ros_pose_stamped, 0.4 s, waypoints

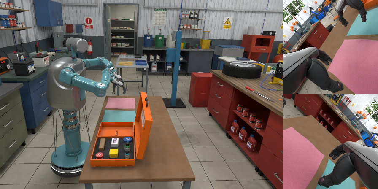R 484 -45 955, 2 0 -100, 100 -2 2, 70, tips 15 4 124, 21 89 126, 4 89 126. L 457 182 957, 1 -1 -100, -90 44 -1, 70, tips 15 -4 125, 21 -90 125, 4 -89 125. Base. Camera 592 -1813 1580, 5 94 -34, 100 -5 3
right_pose: {position: {x: 0.4844, y: -0.0454, z: 0.9553}, orientation: {x: 0.714, y: 0.700, z: 0.005, w: 0.006}}
right_gripper: {position: 0.0702}
right_thumb: {thumb_x: 0.0148, thumb_y: 0.0040, thumb_z: 0.1245}
right_index: {index_x: 0.0211, index_y: 0.0893, index_z: 0.1255}
right_middle: {middle_x: 0.0043, middle_y: 0.0892, middle_z: 0.1255}
left_pose: {position: {x: 0.4567, y: 0.1816, z: 0.9569}, orientation: {x: -0.527, y: 0.850, z: -0.005, w: 0.002}}
left_gripper: {position: 0.0700}
left_thumb: {thumb_x: 0.0155, thumb_y: -0.0045, thumb_z: 0.1246}
left_index: {index_x: 0.0210, index_y: -0.0896, index_z: 0.1255}
left_middle: {middle_x: 0.0040, middle_y: -0.0894, middle_z: 0.1251}
base: {forward: 0.0000, left: 0.0000, turn_left: 0.000}

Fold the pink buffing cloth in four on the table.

right_pose: {position: {x: 0.4844, y: -0.0455, z: 0.9552}, orientation: {x: 0.714, y: 0.700, z: 0.005, w: 0.006}}
right_gripper: {position: 0.0706}
right_thumb: {thumb_x: 0.0149, thumb_y: 0.0038, thumb_z: 0.1244}
right_index: {index_x: 0.0211, index_y: 0.0895, index_z: 0.1255}
right_middle: {middle_x: 0.0043, middle_y: 0.0892, middle_z: 0.1256}
left_pose: {position: {x: 0.4885, y: 0.1980, z: 0.9562}, orientation: {x: -0.700, y: 0.714, z: -0.006, w: 0.003}}
left_gripper: {position: 0.0707}
left_thumb: {thumb_x: 0.0155, thumb_y: -0.0041, thumb_z: 0.1246}
left_index: {index_x: 0.0210, index_y: -0.0898, index_z: 0.1254}
left_middle: {middle_x: 0.0041, middle_y: -0.0899, middle_z: 0.1251}
base: {forward: 0.0001, left: -0.0001, turn_left: 0.000}
